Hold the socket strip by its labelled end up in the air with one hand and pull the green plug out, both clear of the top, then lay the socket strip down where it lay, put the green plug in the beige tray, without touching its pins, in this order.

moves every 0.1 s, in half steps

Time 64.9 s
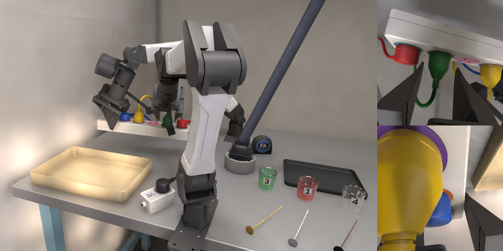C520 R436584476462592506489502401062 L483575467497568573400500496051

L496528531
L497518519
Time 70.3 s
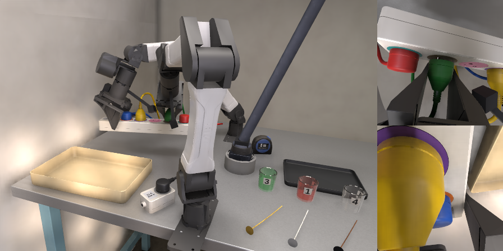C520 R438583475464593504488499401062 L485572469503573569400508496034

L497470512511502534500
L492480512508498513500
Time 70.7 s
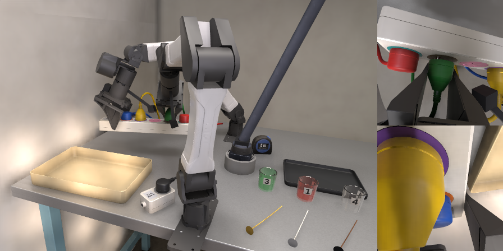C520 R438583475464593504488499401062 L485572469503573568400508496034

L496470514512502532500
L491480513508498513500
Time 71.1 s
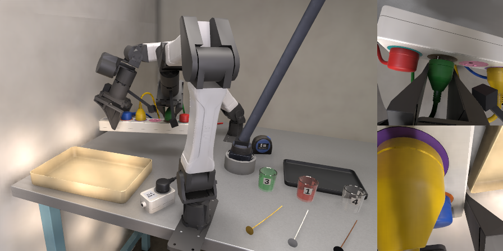C520 R438583475464593504488499401062 L485572469503573568400509496034

L493480514511500509500
L495480511508500520500
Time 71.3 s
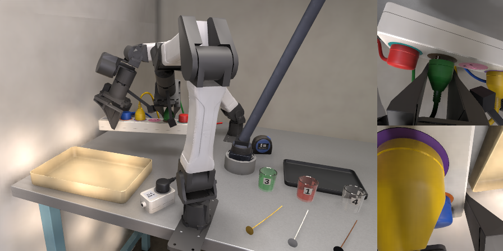C520 R438583475463593505487500401062 L485572469504573569401509496034

hold
hold
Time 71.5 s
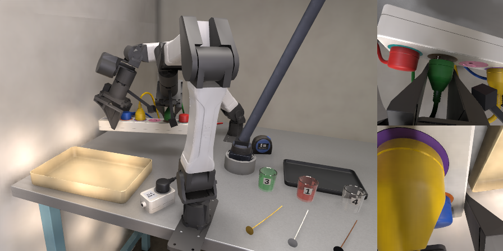C520 R438583475464593504487500401062 L485571469501573568400505496034

L493482514
L493480514510500507500
L494474513511500519500
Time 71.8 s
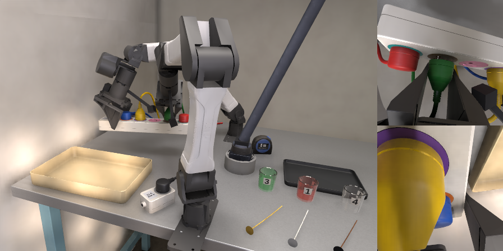C520 R438583475464593504487500401062 L485571469501573568400505496034

L494470513513500528500
L490482515509498501500
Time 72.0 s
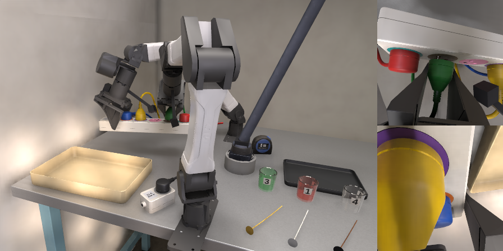C520 R439583474464593503488498401062 L485571468497573568400499496034

L486492517508498474500
L491482518511500495500
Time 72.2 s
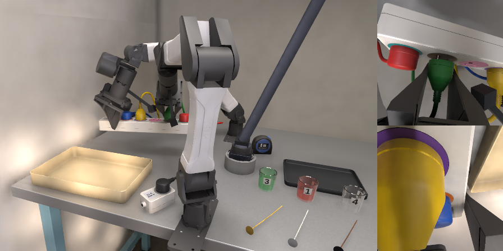C520 R438583475464593504488499401062 L485571469504573569401509496034

L496470514512502529500
L491478513508500513500
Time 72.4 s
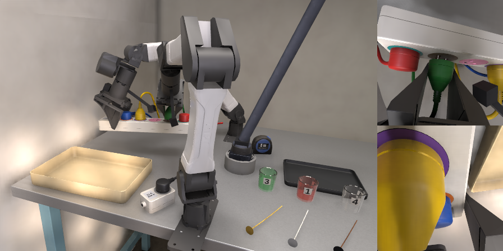C520 R439583475464593503487499401062 L485570469498573568400500497034

L487490516507496478500
L492480516509500497500
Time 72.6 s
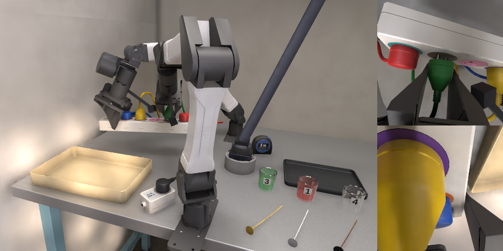C520 R438583475464593504488500401062 L485570469504572569401510496034

L496468514512502529500
L491476513508498513500
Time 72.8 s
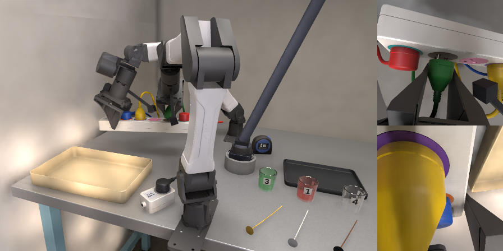C520 R438583475464593504487499401062 L485569469498573569400501497034

L489488517506496480500
L492480516509500497500
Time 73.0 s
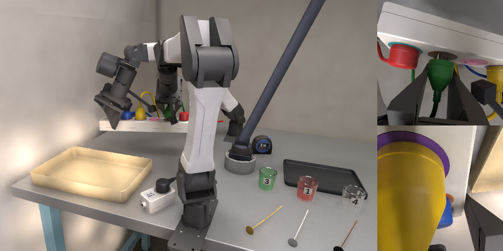C520 R438583475464593504488500401062 L485570469504573568401509496034

L496466514512502529500
L491472513510500521500
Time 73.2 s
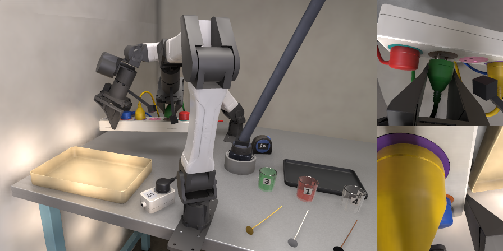C520 R439583475464593504487499401062 L485568469498573568400500497034

L487480516508498488500
L491472518509498487500
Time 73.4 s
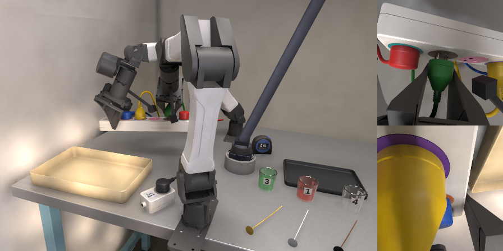C520 R439583475464593504487499401062 L485568469503573568400507496034

L491460518511498502500
L491456518
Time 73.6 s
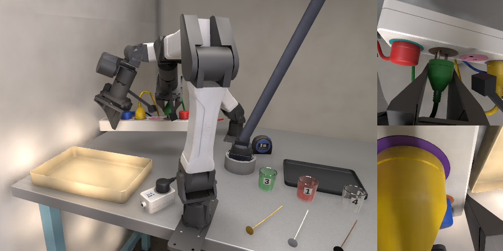C520 R438583475464593504488500401062 L485566469502573569400506496034

L491458518511500509500
hold
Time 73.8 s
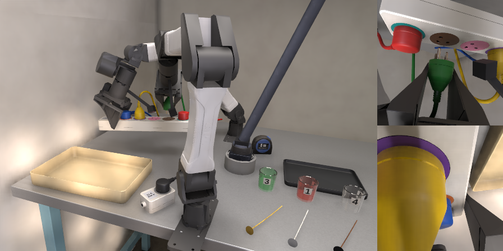C520 R438583476463593506488501401062 L484562471500571571400504496034

hold
hold
hold
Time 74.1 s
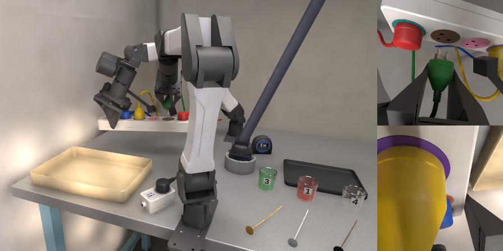C520 R437583476462592506488501401062 L484562471500571571400504496034

L497486479
R497500501 L495480453
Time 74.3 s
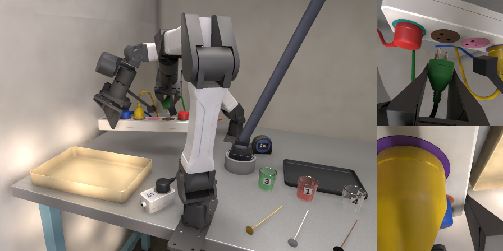C520 R437583476462592506488502401062 L483561470500570571400504496034

R487514501502498501500 L480484429503502499500
R474528499501498503500 L462494417505504496500
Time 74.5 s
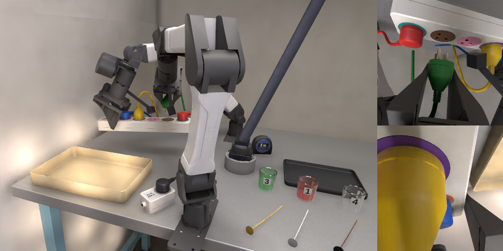C520 R436584476462592506489502401062 L482560464500570571400504496034

R459544497501496506500 L441502415509506494500
R449552497 L428508416512508493500
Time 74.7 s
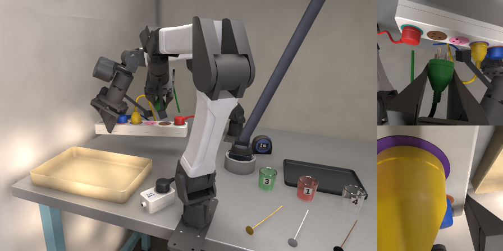C520 R433588476461592507489503401062 L477560455502569573400505498034

R447556496501496506500 L422512419513508492500
R449554497500496507500 L422518419513510492500
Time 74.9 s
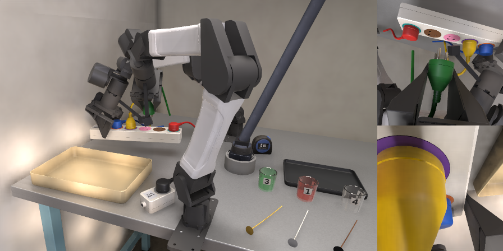C520 R429594476461592507490503401062 L469561448505566575400507500034

R461546498 L426526420513508492500
R474540499 L432532418512508493500
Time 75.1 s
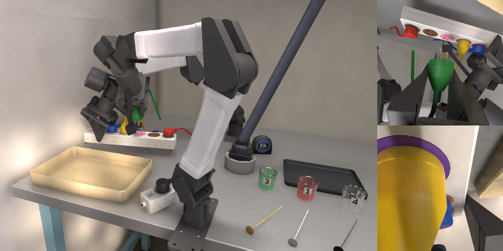C520 R425599476459591507491503400062 L461564440508563577401510503034

R487532498 L438536420512508493500
R498534499 L441538422512508493500
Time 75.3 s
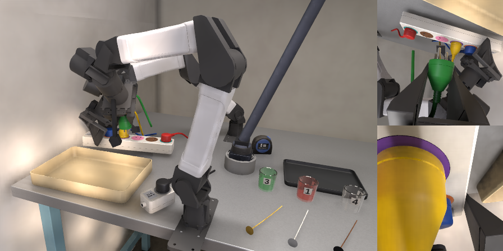C520 R422602475457590506491502400062 L455568432511561578401512505034

R504524501 L445540427512506493500
R502514501 L451538433511504495500
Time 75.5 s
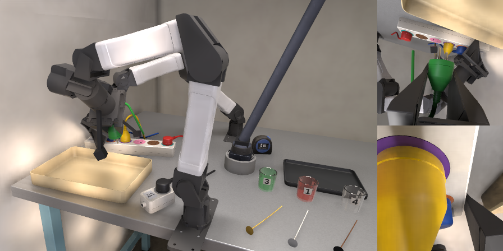C520 R423605476458590507491503400062 L450572425514559580401513508034

L461530450509504497500
L473520465
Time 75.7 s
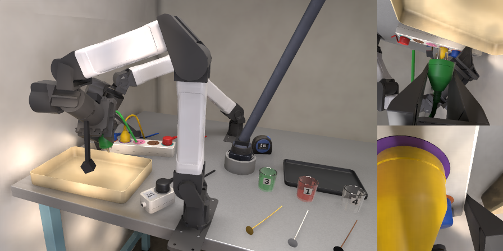C520 R423605476458590507491503400062 L446575419516557581401514509034

L485510483506502499500
hold
